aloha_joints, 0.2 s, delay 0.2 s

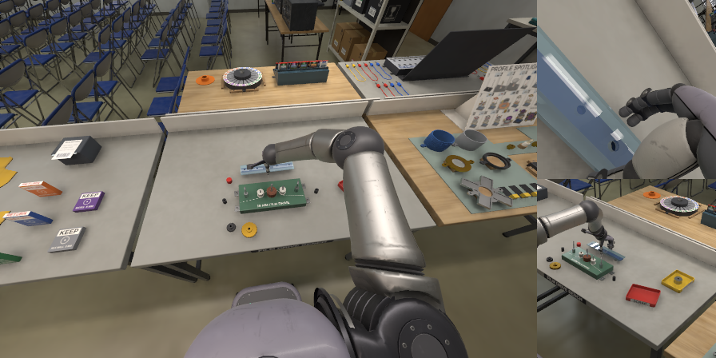R joints 102 15 37 76 66 31 -94, 623 -73 831, 0 -2 -100, 100 0 0, 59, tips 12 3 105, 20 75 105, 6 75 106, -8 34 55. Torso joints 788. Base. Head -8 55. Camera 123 -11 1450, 57 -8 -82, -14 -99 0
[1.778, 0.268, 0.649, 1.323, 1.154, 0.540, -1.634, 0.74, 0.012, 0.003, 0.105, 0.020, 0.075, 0.105, 0.006, 0.075, 0.106, -0.008, 0.034, 0.055, 0.788, 0.000, 0.000, 0.000, -0.138, 0.960]

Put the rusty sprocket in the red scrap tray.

[1.956, 0.330, 0.676, 1.464, 1.286, 0.613, -1.742, 0.57, 0.013, 0.014, 0.104, 0.020, 0.068, 0.105, 0.006, 0.069, 0.104, -0.008, 0.034, 0.053, 0.788, 0.000, 0.000, 0.000, -0.137, 0.958]
